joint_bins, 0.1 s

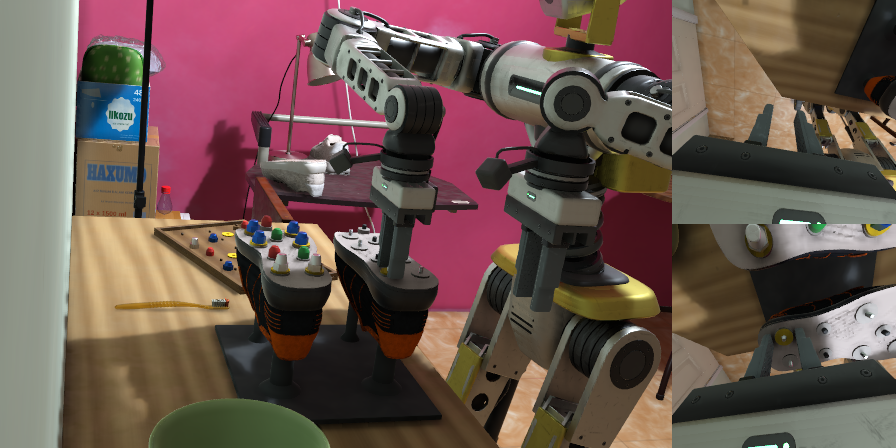R joints 97 -4 -101 88 -82 79 -83, 362 101 985, 0 0 -100, -12 -99 0, 32. L joints 45 83 -34 123 -88 102 30, 330 359 1047, 0 0 -100, -14 -99 0, 30. Torso joints 462. Base. Camera 892 1043 1350, -41 -87 -28, -91 39 12

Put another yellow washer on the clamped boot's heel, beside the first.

133 130 133 130 132 133 129 74 128 128 128 128 128 128 128 71 128 128 128 128
